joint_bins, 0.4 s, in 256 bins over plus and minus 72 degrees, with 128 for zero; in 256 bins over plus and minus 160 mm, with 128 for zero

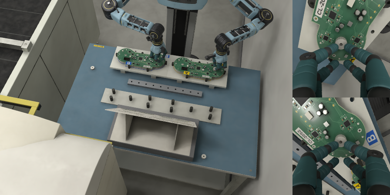R joints 77 34 -88 111 77 -84 -70, 418 -62 93, 4 7 -100, -83 55 0, 9, tips 18 -12 131, 19 13 131, -19 12 131, -19 -12 131. L joints 40 65 -46 119 70 -101 73, 398 295 93, -4 8 -100, -89 -46 0, 9, tips 19 13 131, 19 -13 131, -19 -12 131, -19 12 131. Torso joints 738. Base. Camera 1506 157 1526, -49 -14 -86, -23 97 -3

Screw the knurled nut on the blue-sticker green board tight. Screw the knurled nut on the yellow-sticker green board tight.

131 128 125 127 137 127 37 21 128 128 128 128 128 128 128 128 128 128 128 128 122 125 136 127 133 128 219 21 128 128 128 128 128 128 128 128 128 128 128 128 128 128 128 128
